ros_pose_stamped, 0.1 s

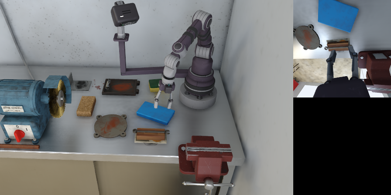R 223 -167 138, -1 -13 -99, -13 98 -13, 37. Camera 1020 -193 796, -78 -3 -62, -4 100 0
pose: {position: {x: 0.2229, y: -0.1674, z: 0.1380}, orientation: {x: 0.066, y: -0.996, z: 0.064, w: 0.007}}
gripper: {position: 0.0369}

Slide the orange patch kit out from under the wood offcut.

pose: {position: {x: 0.2173, y: -0.2007, z: 0.0830}, orientation: {x: 0.097, y: -0.990, z: 0.098, w: 0.010}}
gripper: {position: 0.0000}
